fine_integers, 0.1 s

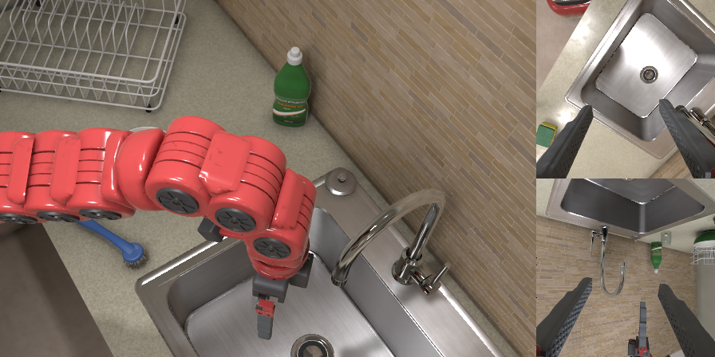R 647 89 1196, 12 92 -37, -99 15 5, 80. L 622 357 1268, 0 0 -100, 0 100 0, 80. Camera 679 31 2101, -11 52 -85, 97 25 2
64684,8911,119564,-13356,16056,9595,8000,62198,35665,126838,-2,-31407,19,8000

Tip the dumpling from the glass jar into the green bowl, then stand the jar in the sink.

64709,8893,119529,-13356,16056,9595,8000,62260,35656,126801,-2,-31407,19,8000
